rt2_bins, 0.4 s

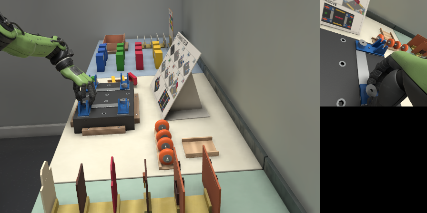R 261 -487 82, 0 0 -100, -21 -98 1, 18, tips 10 29 124, 25 63 125, 6 61 125, -10 43 56. Base. Camera -813 -1082 566, 88 26 -39, 27 -96 -3

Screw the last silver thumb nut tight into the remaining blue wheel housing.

0 128 128 128 128 128 128 167 130 121 129 128 135 129 127 135 128 128 127 132 128 128 128
